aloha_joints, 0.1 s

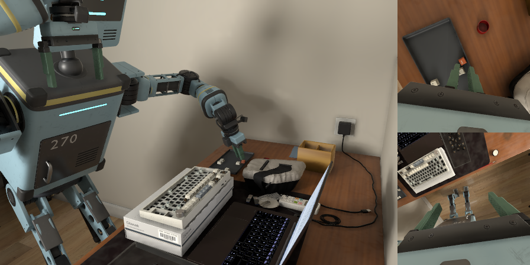R joints 158 32 -78 95 -53 115 -105, 400 -149 1216, 1 0 -100, 0 -100 0, 110. L joints 102 87 -90 112 -120 76 96, 423 550 793, 15 34 -93, 90 -43 -1, 20. Torso joints 360. Base. Camera 1073 -561 1319, -59 75 -31, 79 61 -2
[1.782, 1.523, -1.566, 1.959, -2.095, 1.323, 1.681, 0.18, 2.749, 0.560, -1.367, 1.658, -0.923, 2.011, -1.835, 1.00, 0.360, 0.000, 0.000, 0.000]

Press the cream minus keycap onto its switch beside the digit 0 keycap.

[1.848, 1.437, -1.635, 1.924, -2.111, 1.498, 2.032, 0.18, 2.750, 0.560, -1.366, 1.657, -0.923, 2.011, -1.835, 1.00, 0.360, 0.000, 0.000, 0.000]
